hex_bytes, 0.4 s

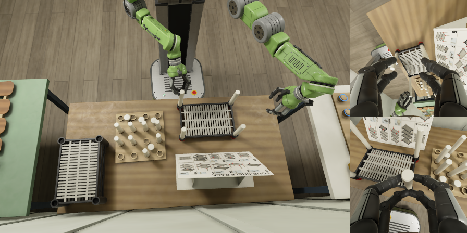R 50 1064 518, 19 75 -63, -95 0 -30, 18, tips 19 -18 145, 18 15 144, -18 5 142, -18 -5 142. L 467 939 392, -26 96 8, -31 0 -95, 52, tips 18 34 147, 18 -34 146, -18 -34 146, -18 34 146. Base. Camera 1266, 2 94 33, 100 -2 0

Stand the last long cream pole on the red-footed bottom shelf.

7E57F980D800800800F98800800800800800800800800800800800800800800800800800800966800800800800800800800800800800800800800800800
